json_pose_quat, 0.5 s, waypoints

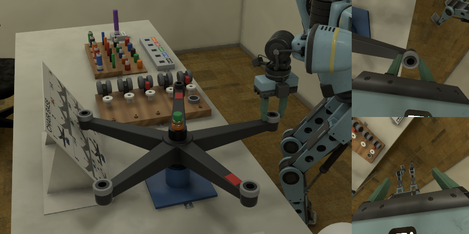R 402 -159 455, 0 0 -100, 0 -100 0, 110. L 180 507 155, -1 0 -100, -86 -52 1, 44. Base. Camera 181 1631 803, 21 -83 -52, -97 -24 0
{"right": {"position": [0.402, -0.159, 0.455], "rotation": [0.000, 1.000, 0.000, 0.001], "gripper": 0.110}, "left": {"position": [0.180, 0.507, 0.155], "rotation": [0.002, 0.870, -0.492, -0.004], "gripper": 0.044}, "base": [0.000, 0.000, 0.000]}

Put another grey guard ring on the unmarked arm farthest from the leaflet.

{"left": {"gripper": 0.054}}
